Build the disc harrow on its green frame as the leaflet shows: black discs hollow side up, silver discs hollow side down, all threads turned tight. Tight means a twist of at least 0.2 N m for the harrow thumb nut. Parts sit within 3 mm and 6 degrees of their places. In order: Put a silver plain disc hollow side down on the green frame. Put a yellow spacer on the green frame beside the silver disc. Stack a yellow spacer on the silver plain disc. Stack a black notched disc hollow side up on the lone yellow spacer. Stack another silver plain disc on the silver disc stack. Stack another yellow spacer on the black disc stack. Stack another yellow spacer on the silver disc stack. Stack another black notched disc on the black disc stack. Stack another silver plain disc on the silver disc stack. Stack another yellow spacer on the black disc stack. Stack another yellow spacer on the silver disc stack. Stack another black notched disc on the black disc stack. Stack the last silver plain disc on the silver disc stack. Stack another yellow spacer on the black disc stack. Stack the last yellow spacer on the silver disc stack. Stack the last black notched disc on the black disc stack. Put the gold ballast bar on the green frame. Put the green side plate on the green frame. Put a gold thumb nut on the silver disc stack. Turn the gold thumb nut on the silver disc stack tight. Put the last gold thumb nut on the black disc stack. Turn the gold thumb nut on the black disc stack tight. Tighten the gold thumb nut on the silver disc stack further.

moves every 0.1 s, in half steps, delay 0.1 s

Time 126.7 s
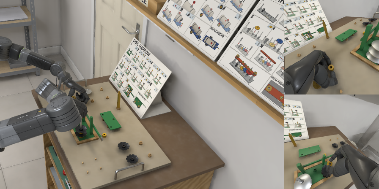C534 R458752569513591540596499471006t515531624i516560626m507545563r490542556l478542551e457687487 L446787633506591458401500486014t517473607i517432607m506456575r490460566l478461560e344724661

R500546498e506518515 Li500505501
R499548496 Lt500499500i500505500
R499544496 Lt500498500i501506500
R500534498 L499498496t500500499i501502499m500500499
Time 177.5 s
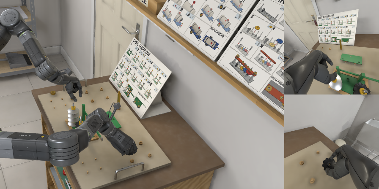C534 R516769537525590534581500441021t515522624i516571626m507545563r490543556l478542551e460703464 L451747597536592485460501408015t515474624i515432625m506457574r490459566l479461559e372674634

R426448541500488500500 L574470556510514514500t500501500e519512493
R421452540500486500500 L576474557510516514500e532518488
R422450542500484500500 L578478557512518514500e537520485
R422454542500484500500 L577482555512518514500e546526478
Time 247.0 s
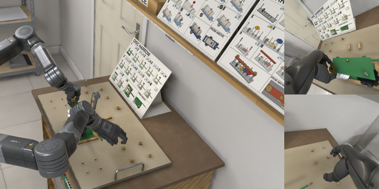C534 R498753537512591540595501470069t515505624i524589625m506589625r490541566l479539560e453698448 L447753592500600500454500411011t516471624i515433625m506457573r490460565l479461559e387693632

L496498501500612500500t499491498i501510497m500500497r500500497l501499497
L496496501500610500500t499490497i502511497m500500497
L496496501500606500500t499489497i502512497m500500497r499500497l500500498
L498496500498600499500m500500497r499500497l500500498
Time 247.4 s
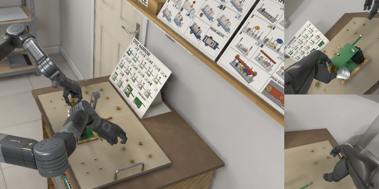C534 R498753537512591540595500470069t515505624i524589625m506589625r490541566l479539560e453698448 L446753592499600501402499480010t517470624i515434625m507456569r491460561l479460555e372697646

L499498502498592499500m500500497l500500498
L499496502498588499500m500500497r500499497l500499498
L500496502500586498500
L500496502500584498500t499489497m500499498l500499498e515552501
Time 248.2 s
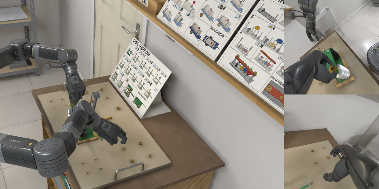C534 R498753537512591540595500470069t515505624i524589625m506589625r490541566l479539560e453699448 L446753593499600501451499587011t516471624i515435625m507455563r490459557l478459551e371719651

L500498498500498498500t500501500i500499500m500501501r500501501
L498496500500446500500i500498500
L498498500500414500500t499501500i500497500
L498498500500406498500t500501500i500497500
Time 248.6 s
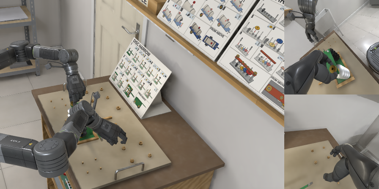C534 R498753537512591540595501470069t515505624i524589625m506589625r490541566l479539560e453699448 L447753593499600501454499589014t517474624i515434625m507456564r490459557l478459552e372721650

L498496499500408498500
L498498499500410498500
L498498499500408500500t499502500m500500505r500500503l501502503
L498498499500404500500i500499500m500500506l500501502
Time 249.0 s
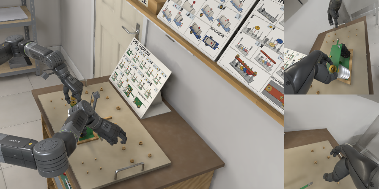C534 R498753537512591540595500470069t515505624i524589625m506589625r490541566l479539560e453699448 L446753593500600501405499531016t517475624i515431625m507456564r490459558l478459552e366715653

L500498498500396500500t499502500m500501507l501502503
L500498498500392500500m500500506r500499504l501502503
L500496500502388500500r500500504
L498498500502388500500t499496500i499502500r500500505l500500504e578458431
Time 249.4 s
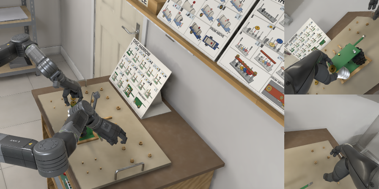C534 R498753537512591540595500470069t515505624i524589625m506589625r490541566l479539560e453699448 L446753592499600500406499466018t516476624i515430625m507457572r490459561l479461556e375711647

L498498499500388502500t499495500i499503500e567422422
L498496499502402501500i500504500l500499502e549412424
L496494501502444501500t500497500i500504500m499500501e526440448
L496496501500498500500t500499500i500501500e496460484
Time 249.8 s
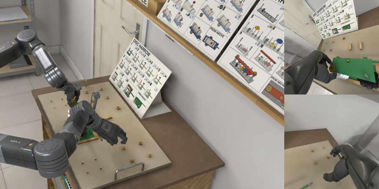C534 R498753537512591540595501470069t515505624i524589625m506589625r490541566l479539560e453699448 L447753592500600500458500409013t515472624i515432625m507457573r490459566l479461559e389697632

L497498503498554500500t501496499i501505499m500500499r500500499l500500499e464474528
L495498503500594500500t501491497i502510497m500500497r500500497l500500497
L494498501500610500500t501489497i502512497l501500497
L496498501500612500500t498489497m500500497r500500497
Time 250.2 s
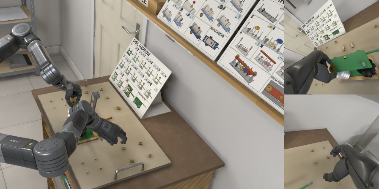C534 R498753537512591540595500470069t515505624i524589625m506589625r490541566l479539560e453698448 L447753592500600500426500433010t517470624i516433625m506457572r490459564l479461558e382692637

L498498500500606500500i501511497m500500497r500500497l501499497
L498498500500602500500m500500497
L499498502500594500500t499489497m500500497r500500497l500500498
L499498502498588499500m500500497r500500497l500500498
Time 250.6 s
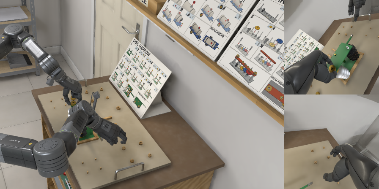C534 R498753537512591540595500470069t515505624i524589625m506589625r490541566l479539560e453698448 L446753592499600501400499504010t516470624i515434625m506457568r490459561l479460555e369699649

L499498502498584499500
L500498502498584499500m500500497r499499497l500499498
L500496502498584500500e518558500
L502496500498590500500e540586488
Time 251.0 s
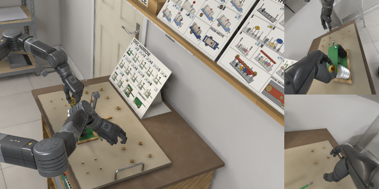C534 R498753537512591540595500470069t515505624i524589625m506589625r490541566l479539560e453699448 L446753592499600501417499555010t516470624i515434625m506457565r490459558l479460553e365707653

L500498500498600500500m500499499r500499499l500499499e559582471
L500498498498584499500
L500498498498542499500
hold
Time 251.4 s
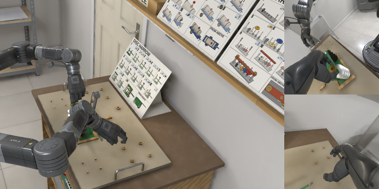C534 R498753537512591540595500470069t515505624i524589625m506589625r490541566l479539560e453698448 L446753593500600500471500596011t517471624i515435625m506456563r490458556l478459551e374721649

hold
Lt497488497m500499499r500499499
Lt497490497i501508498
L501498498500498500500t499496499i501503499
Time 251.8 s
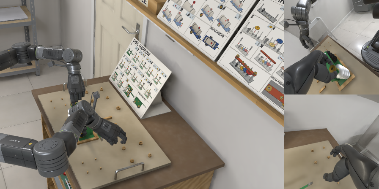C534 R498753537512591540595500470069t515505624i524589625m506589625r490541566l479539560e453699448 L446753593500600500473500596011t517471624i515435625m506455563r490457556l478459551e375721648

L501498498500494500500t501500500i500499500m500501501r500501500
L501498498500462500500t500501500
L501498498500424500500t500501500i500498500
L498498499500406500500t500501500i500497500
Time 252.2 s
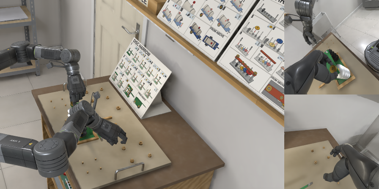C534 R498753537512591540595501470069t515505624i524589625m506589625r490541566l479539560e453699448 L447753593500600501454499589014t517474625i515434625m506456563r490458556l478459551e373721649

L496498499500408498500i500499500e465468519
L498496499500410498500
L498496499500408500500t499502499i500500501m500500503r500501502l500501501e503480497
L500498498500406500500t498502500i499498501m500500506r500501506l500501503
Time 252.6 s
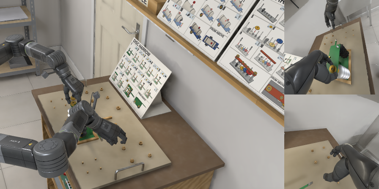C534 R498753537512591540595501470069t515505624i524589625m506589625r490541566l479539560e453699448 L447753592499600501408499539016t518475624i515432625m506456564r490458556l478459551e366715653

L500500498500402498500i500498500m500500506l500501503
L498498500500394498500m500500502l501501506
L498496500500388500500i500499500m500500502r500500502e572470449
L500498498500386502500t499498500m500500505r500501504l501501505e581466435
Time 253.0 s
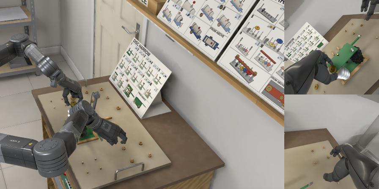C534 R498753537512591540595500470069t515505624i524589625m506589625r490541566l479539560e453699448 L447753592500600500406500466019t516477624i515430625m506456569r490459562l479460556e373711649

L500498498502386501500t499494500i499503500e576440424
L498498499502390501500i500505500e563416414
L496496501502420501500i500505500e539426433
L496496501502468501500t500499500i500501500e513458468
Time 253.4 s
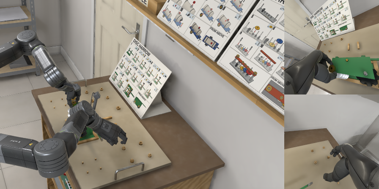C534 R498753537512591540595501470069t515505624i524589625m506589625r490541566l479539560e453699448 L447753592500600500459500409013t515472625i515432625m506456574r490460566l479461560e388699634

L495498503500528502500t501495499i501505499m500500499l500500499e478468510
L494498501498580500500t501492498i501509498m500500497r500500497l500500497
L496498501498604500500t500491497i501510497l501500497
L496498501500612500500t499490497i501510497m500500497r500500497
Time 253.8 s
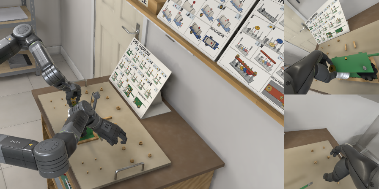C534 R498753537512591540595501470069t515505624i524589625m506589625r490541566l479539560e454699448 L447753592500600500441500419011t516471624i515433625m507456573r490460565l479461559e384692634

L498498500500610500500t499489497i502511497m500500497r500500497l501499497
L498496500500606500500m500500497
L498496500500600498500m500500497r500500497l500500498e443530543
L499496502498590499500m500500497r500500497l500500498
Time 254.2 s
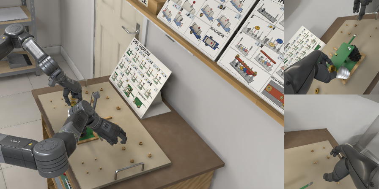C534 R498753537512591540595500470069t515505624i524589625m506589625r490541566l479539560e453699448 L446753592499600501400499495011t516470624i515434625m507456569r490460561l479460555e370699648

L500496502498584499500m500500497l500500498
L500498502498584499500
L502496500498584499500t500488496m500500497r499499499l500499498e509550504
L502496500498586499500e530576495
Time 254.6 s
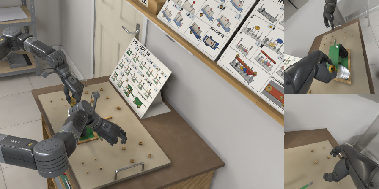C534 R498753537512591540595500470069t515505624i524589625m506589625r490541566l479539560e453699448 L446753592499600501417499556011t516471624i516435625m507456565r491460558l479460553e365705653

L502498500498594500500e551590479
L500498500498594500500t500490497i501506498m500499499r500499499
L500498498498560499500t499497500i500502500m500500501r501500500
L499498496500514500500t499501500i500499500
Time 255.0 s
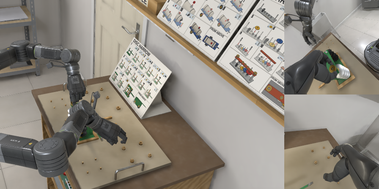C534 R498753537512591540595500470069t515505624i524589625m506589625r490541566l479539560e453699448 L447753593500600500467500594012t517472624i516435625m507455563r490459557l479459551e373720649

L500496498500460500500t498501500r500501501l500500501
L500498500500420500500t499501500i500498500
L498498500500406498500t499501500i500497500
L496498499500408498500
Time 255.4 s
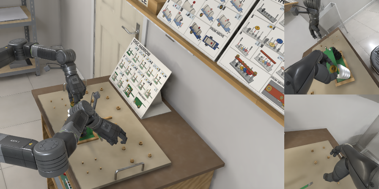C534 R498753537512591540595500470069t515505624i524589625m506589625r490541566l479539560e453699448 L447753593499600501436499577015t516475625i516433625m507456564r490460558l478459552e370719651

L498496499498410500500i500499500
L498498499498410500500t500502500i500499500m500501503r500500502l500500502
L498498499500410500500m500500506r500500503
L500498498502402500500t499502500i499498501m500500506r500501504l501501505
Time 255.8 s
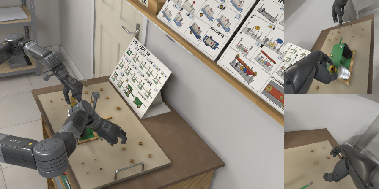C534 R498753537512591540595500470069t515505624i524589625m506589625r490541566l479539560e453699448 L447753592499600500402499520017t516476625i516431625m507457566r490460559l478460553e366713653

L500498500502394500500m500500506r500499505
L500498500500388500500l500501504
L498496499500386500500t500497500i500503500m499500503r500499503l500501503
L498498499502388500500t500494500i500507500e574452426
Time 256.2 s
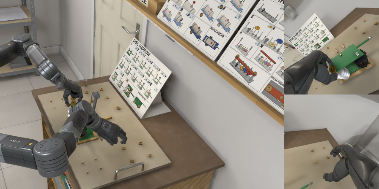C534 R498753537512591540595500470069t515505624i524589625m506589625r490541566l479539560e453699448 L447753592500600499417499444019t515477625i515429626m507457573r490460564l479461558e378709645

L498500499502392501500e560420419
L496496501502426501500t500497499i500504499e535430440
L496494501500474502500t500498500i500503499e511460470
L495496503500534502500i500504499e477474514
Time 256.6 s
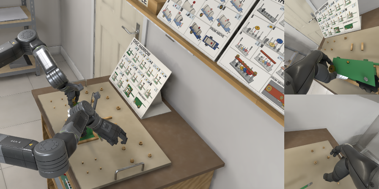C534 R498753537512591540595501470069t515505624i524589625m506589625r490541566l479539560e453699448 L447753592500600500464500407012t515472624i515433626m506457574r490460566l479461560e390696631

L494498501500582500500t500499500i501505499
L494498501500606500500t500493498i501509498m500500498r500500499l500499498
L496498501498612500500t500488497i502513497m500500497r500500497l501500497
L498498500500610500500t499489497i501512497m500500497l501500497
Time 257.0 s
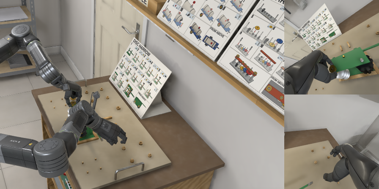C534 R498753537512591540595500470069t515505624i524589625m506589625r490541566l479539560e453699448 L447753592499600500419500442011t516472624i515435626m506457573r490460565l479461559e381695639

L498498500500606500500t499490497m500500497r500500497l501499497e433534554
L498498500498598499500t499491498i501509498m500500497r500500497l501500497
L498498500498592499500t499493498i501508498m500500497l500500498
L498498500498590499500i501507498m500500497r500500497l500500498
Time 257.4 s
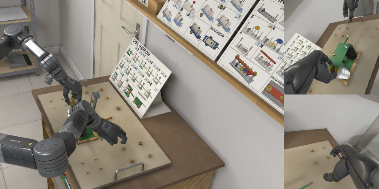C534 R498753537512591540595500470069t515505624i524589625m506589625r490541566l479539560e453698448 L447753592499600501400499505011t516472624i515435626m506456569r491460561l479460555e367702651

L500498500498586499500t499494499i501506499m500500497r499499498
L500496502500584498500t499495499i501505499m500499498l500499499e513548501
L500496500500588500500t499493499i501506499r499498499e531574492
L500498500498598500500t499494499i501505499r500499500l500499500e552586477
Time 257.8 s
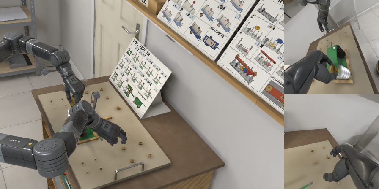C534 R498753537512591540595500470069t515505624i524589625m506589625r490541566l479539560e453699448 L447753592500600501428499570012t516473625i515436626m506456566r490459559l479460553e366710653

L500498500498590500500t498496499i500503499m500500502r500499501l500500501
L500498498498554500500m500501503r500500502l500500502
Lt498497499i500502499m500501503r500501503
Lt498496499m500500503l501501502
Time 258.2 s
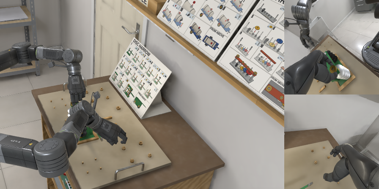C534 R498753537512591540595501470069t515505624i524589625m506589625r490541566l479539560e453699448 L447753592500600500472500596013t516474625i515436625m506456568r490459560l478460555e375721648

L498498500t498492498i501505499
Lt499493498i501504499m500499500l501500500
L498498500500498500500t500499500i500501500m500500499r500500499l500499499
L498498500500484500500t500502500i499499500
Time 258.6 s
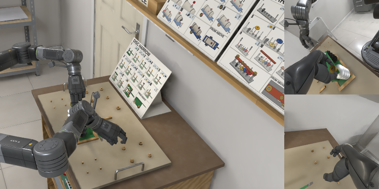C534 R498753537512591540595500470069t515505624i524589625m506589625r490541566l479539560e453699448 L447753592500600500472500596013t516473624i516436625m506456569r490459562l479460556e375722648

L498498500500446500500t500502500i500498500
L498498500502414500500t500503500i500497500
L496496501500406498500t500503500i500497500
L496496499500410498500t500503500i500497500
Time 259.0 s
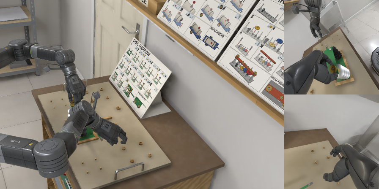C534 R498753537512591540595501470069t515505624i524589625m506589625r490541566l479539560e453699448 L447753593499600501440499580016t516476625i515434625m506456569r490459561l478460555e369720652

L498498499500410500500t500501500i500497500m500500502r500500502l500500502
L500498498500408500500t499500500
L500498498500404498500t499499500m500500502r500500504
L498498500500396500500m500500502r500500502l500500502
